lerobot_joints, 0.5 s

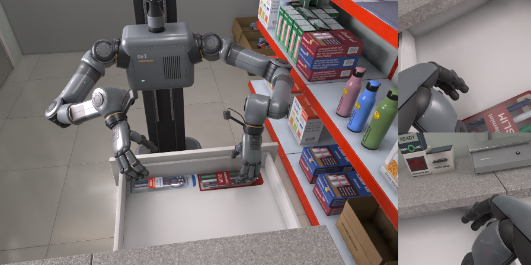R joints 43 44 -30 119 37 -73 95, 633 -58 205, 24 67 -70, 94 -33 0, 85, tips 17 -4 124, 28 97 125, 6 97 124, -17 97 121. L joints 47 69 -34 90 -102 75 -145, 593 231 91, -22 -24 -95, -97 -6 24, 76, tips 17 0 124, 28 -93 125, 6 -92 125, -17 -93 121. Torso joints 461. Camera 1273 8 863, -75 10 -66, 13 99 0
{"right_j1.pos": 42.9, "right_j2.pos": 44.0, "right_j3.pos": -30.1, "right_j4.pos": 118.9, "right_j5.pos": 36.9, "right_j6.pos": -72.7, "right_j7.pos": 94.7, "right_grip.pos": 89, "right_thumb_x.pos": 16.8, "right_thumb_y.pos": -4.2, "right_thumb_z.pos": 123.6, "right_index_x.pos": 28.2, "right_index_y.pos": 97.4, "right_index_z.pos": 124.8, "right_middle_x.pos": 5.6, "right_middle_y.pos": 97.3, "right_middle_z.pos": 124.4, "right_ring_x.pos": -17.1, "right_ring_y.pos": 97.5, "right_ring_z.pos": 121.3, "left_j1.pos": 46.7, "left_j2.pos": 68.7, "left_j3.pos": -33.6, "left_j4.pos": 90.2, "left_j5.pos": -102.4, "left_j6.pos": 75.3, "left_j7.pos": -144.9, "left_grip.pos": 79, "left_thumb_x.pos": 16.9, "left_thumb_y.pos": -0.4, "left_thumb_z.pos": 124.1, "left_index_x.pos": 27.8, "left_index_y.pos": -92.9, "left_index_z.pos": 125.1, "left_middle_x.pos": 5.6, "left_middle_y.pos": -92.5, "left_middle_z.pos": 125.1, "left_ring_x.pos": -16.7, "left_ring_y.pos": -93.2, "left_ring_z.pos": 121.4, "t1.pos": 460.7}

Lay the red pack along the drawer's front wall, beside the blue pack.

{"right_j1.pos": 42.9, "right_j2.pos": 44.0, "right_j3.pos": -30.0, "right_j4.pos": 118.8, "right_j5.pos": 36.9, "right_j6.pos": -72.7, "right_j7.pos": 94.7, "right_grip.pos": 88, "right_thumb_x.pos": 17.0, "right_thumb_y.pos": -3.8, "right_thumb_z.pos": 123.5, "right_index_x.pos": 28.3, "right_index_y.pos": 96.6, "right_index_z.pos": 124.8, "right_middle_x.pos": 5.6, "right_middle_y.pos": 96.9, "right_middle_z.pos": 124.4, "right_ring_x.pos": -17.2, "right_ring_y.pos": 97.0, "right_ring_z.pos": 121.2, "left_j1.pos": 38.7, "left_j2.pos": 74.5, "left_j3.pos": -22.4, "left_j4.pos": 92.7, "left_j5.pos": -95.0, "left_j6.pos": 62.9, "left_j7.pos": -136.4, "left_grip.pos": 89, "left_thumb_x.pos": 17.0, "left_thumb_y.pos": 4.3, "left_thumb_z.pos": 123.9, "left_index_x.pos": 28.0, "left_index_y.pos": -97.5, "left_index_z.pos": 124.9, "left_middle_x.pos": 5.6, "left_middle_y.pos": -97.2, "left_middle_z.pos": 124.9, "left_ring_x.pos": -17.0, "left_ring_y.pos": -97.4, "left_ring_z.pos": 121.2, "t1.pos": 460.6}
